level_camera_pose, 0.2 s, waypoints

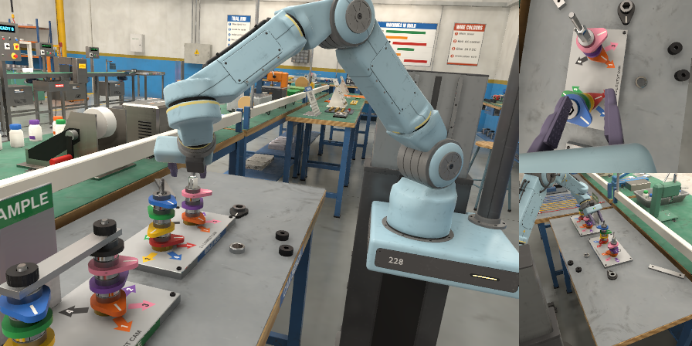R -106 221 760, -2 76 64, 100 0 2, 46. Camera 404, 2 27 96, 100 -6 0
R473555440498576564600500502046

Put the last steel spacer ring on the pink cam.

R485564442498576564600500503043
